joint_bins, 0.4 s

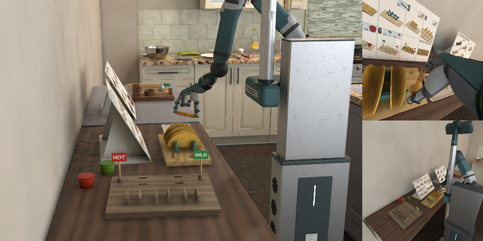R joints -66 34 135 -32 17, 226 429 137, -12 18 -98, 62 79 7, 63, tips 14 -6 124, 15 100 125, 6 43 68. Torso joints 807. Base. Camera -1693 693 597, 96 -12 -25, -13 -99 -1

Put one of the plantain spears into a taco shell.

97 116 129 145 100 128 128 128 128 128 128 128 128 128 128 128 128 128 128
